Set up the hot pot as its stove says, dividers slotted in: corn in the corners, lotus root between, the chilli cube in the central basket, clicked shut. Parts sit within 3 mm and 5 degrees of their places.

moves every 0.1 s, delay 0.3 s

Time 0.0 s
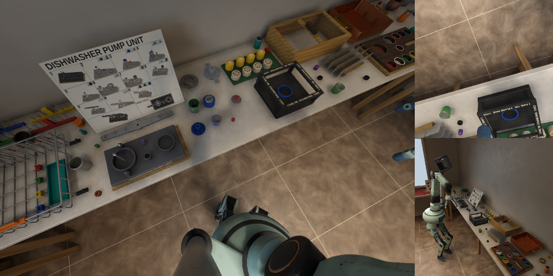C568 R628590289501600501410501544142t500418647i571541647m429541647e561506236 E525568

hold
B501499502
B503496506
B506492512
B509488519
B513484525
B516481530
B519478535
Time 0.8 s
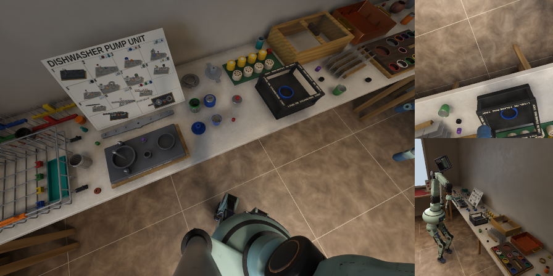C568 R628590289501600501410501544142t500418647i571541647m429541647e561506236 E525568

B521475541
B523472545
B525470549
B527468552
B529466555
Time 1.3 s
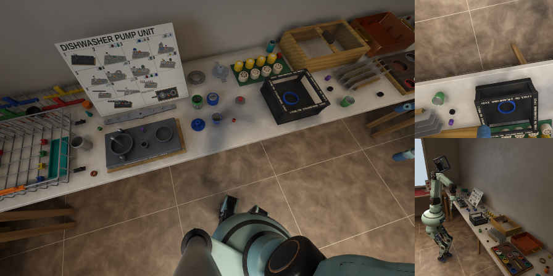C568 R628590289501600501410501544142t500418647i571541647m429541647e560506236 E525568

B530465557
B531464558
B531464559
B531464560
B531464559
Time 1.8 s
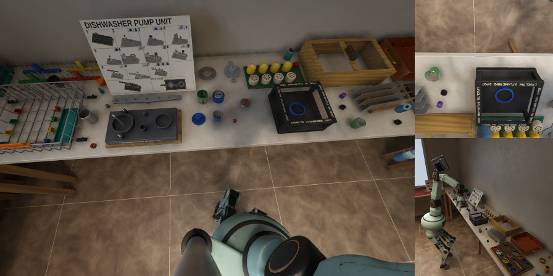C568 R628590289501600501410501544142t500418647i571541647m429541647e559506236 E525568

B531464558
B529466556
B528468553
B526469550
B524471547
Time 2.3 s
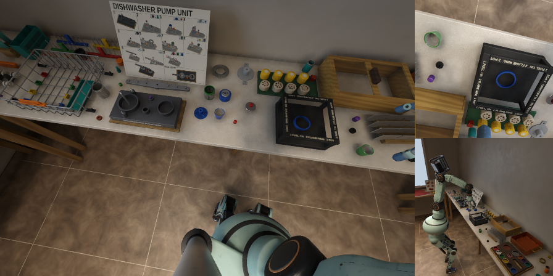C568 R628590289501600501410501544142t500418647i571541647m429541647e559506235 E525568

B522474543
B520476538
B517479532
B514483527
B511487521
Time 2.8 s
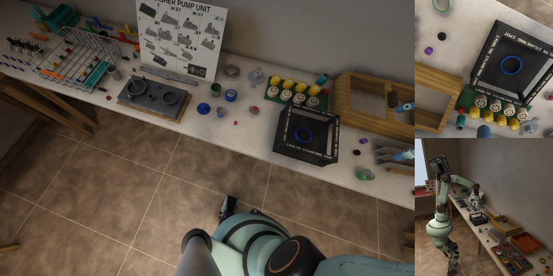C568 R628590289501600501410501544142t500418647i571541647m429541647e560506236 E525568

B508491516
B504494510
hold
hold
hold
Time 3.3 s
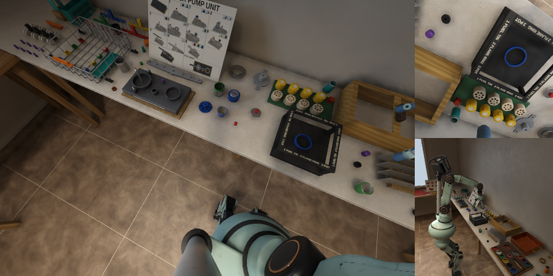C568 R628590289501600500410500544142t500418647i571541647m429541647e561506236 E525568

hold
hold
hold
hold
hold
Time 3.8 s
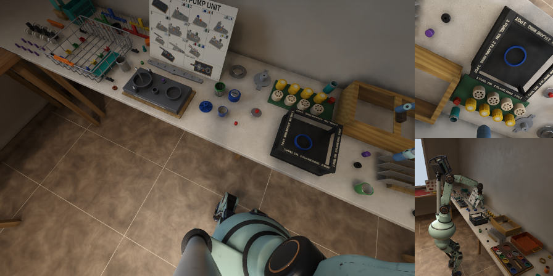C568 R628590289501600501410501544142t500418647i571541647m429541647e561506236 E525568

E490496
E464487
E431474
E403464
E391459
E399462
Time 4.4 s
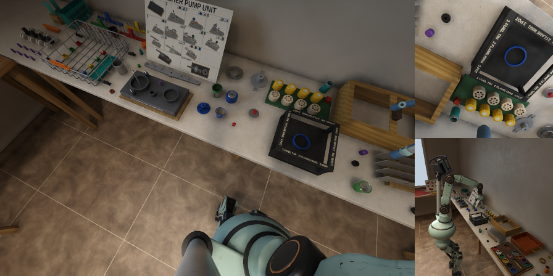C567 R626590294501600501408501539142t500418647i571541647m429541647e562506239 E523567

E426472
hold
hold
hold
hold
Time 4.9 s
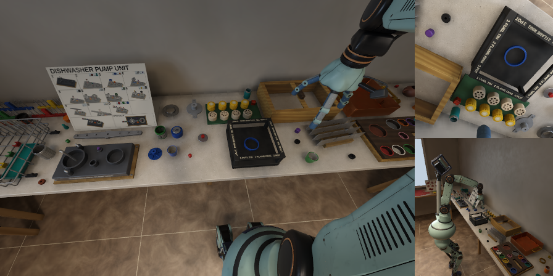C556 R583592346500600501401501490142t500418647i571541647m429541647e554508266 E494556

hold
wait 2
R489505501t500512500i490494500m510494500
R477510502
R465515504500501500500t500511500i491495500m509495500
R457519505t500507499i491495499m509495499
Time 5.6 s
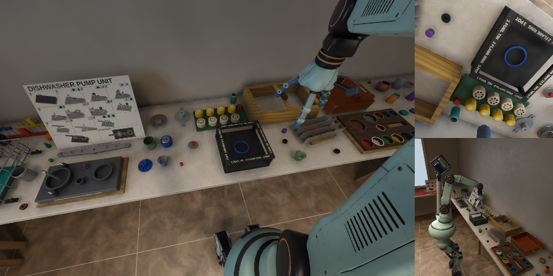C555 R576593350500600501401501484142t500418647i571541647m429541647e552509269 E490555

R453521505500501500500t500506500i491495500m509495500
R451521505500502500500t500505500i491495500m509495500
R452521505500502501500t500506500i490494500m510494500
R451522505500502501500t500507500i490494500m510494500
R451521505500502501500t500508500i490494500m510494500
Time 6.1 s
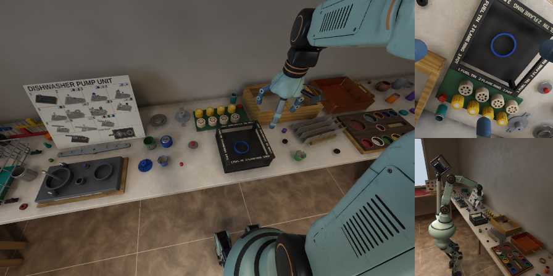C555 R556601353501600501401501485113t500434647i555532647m445532647e550509271 E490555

R451521505500503501500t500508500i496498500m504498500
R451522505t500508500i496498500m504498500
R452521506500502500500t500508500i498499500m502499500
R451521506500503500500t500499500i495497499m505497499
R451522506500503501500t500505499i488493498m512493498
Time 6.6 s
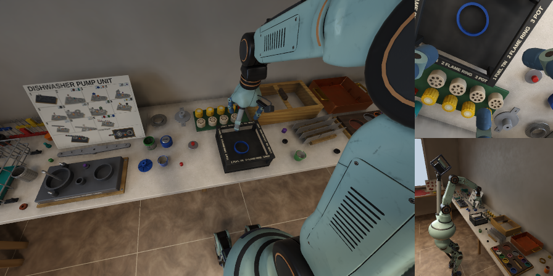C555 R529613356501600500401501489086t500444647i542524647m458524647e544512279 E490555

R452522505500502501500t500503500i496498500m504498500
R452521505501502501500t500511499i492496499m508496499
R451521505501502501500t500501500i507504501m493504501
R451521505500503501500
R451522505
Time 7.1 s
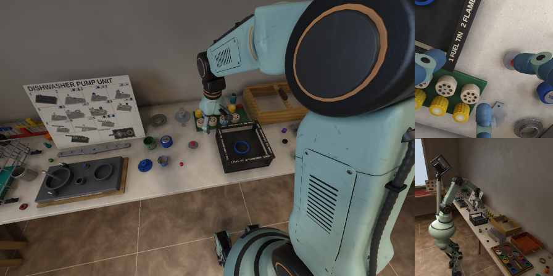C555 R502625359501600500400501494068t500452646i534520646m466520646e534519291 E490555

R452522506500502501500
R452522506
R452521505500502501500
R453520505
R456519505501501500500
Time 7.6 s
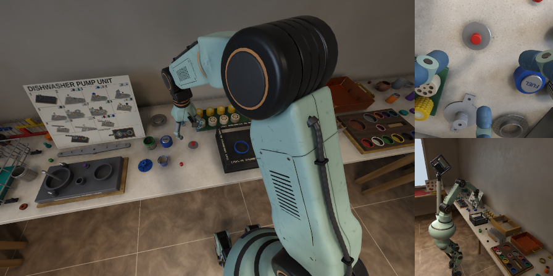C555 R475637362501600500400501498077t500453646i540523647m460523647e519531301 E490555

R467515504
R478510503
R489505501
hold
R500500500
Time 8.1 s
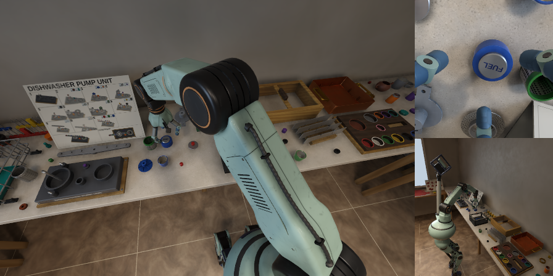C555 R452647365501600500400501501078t500453646i540523647m459523647e504547307 E490555

hold
R500502500
R501511501500501501500
R501521502
R500526502
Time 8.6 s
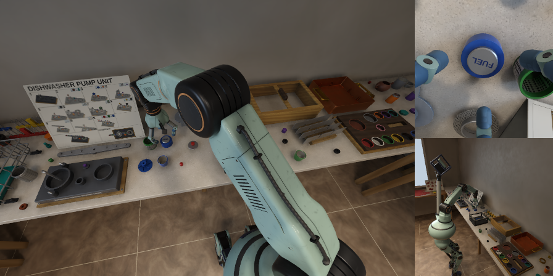C555 R449648365500600500400500500078t500453646i540523647m459523647e502549307 E490555

R500525501
R500519501
R500514500
R500507500
hold
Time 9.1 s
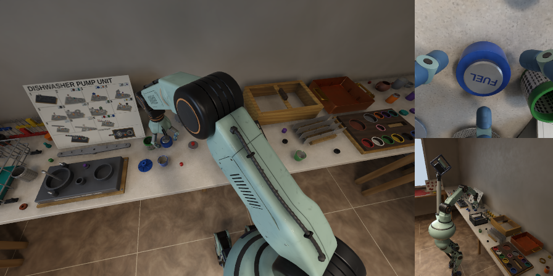C555 R449660366500600500400500501078t500453646i541523647m459523647e500554310 E490555

hold
Rt500506500i495497500m505497500
Rt500512500i490494500m510494500
Rt500512500i490494500m510494500
Rt500511500i490494500m510494500
Rt500503499i495497498m505497498
